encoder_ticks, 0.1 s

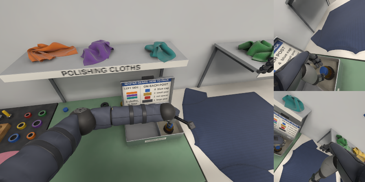R joints 28 89 9 114 89 -90 23, 428 -435 448, 0 0 -100, 100 0 0, 96, tips 15 -12 123, 21 106 124, 4 106 125, -13 107 122, -28 104 102. L joints 64 -3 -89 80 34 -64 54, 498 -189 103, 0 0 -100, -81 59 0, 25, tips 15 -26 125, 24 -66 125, 6 -66 126, -10 -40 66, -21 -39 59. Torso joints 762. Head 0 43. Camera 133 0 679, 73 0 -68, 0 -100 0
2364,3059,2146,3340,3057,1026,2315,96,15,-12,123,21,106,124,4,106,125,-13,107,122,-28,104,102,2775,2018,1038,2959,2440,1323,2666,25,15,-26,125,24,-66,125,6,-66,126,-10,-40,66,-21,-39,59,762,2048,2537

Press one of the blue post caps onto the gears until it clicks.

2364,3059,2146,3340,3057,1026,2315,96,15,-12,123,21,106,124,4,106,125,-13,107,122,-28,104,102,2775,2018,1038,2959,2440,1323,2666,16,15,-31,125,24,-61,125,6,-61,126,-10,-40,65,-21,-39,59,762,2048,2537
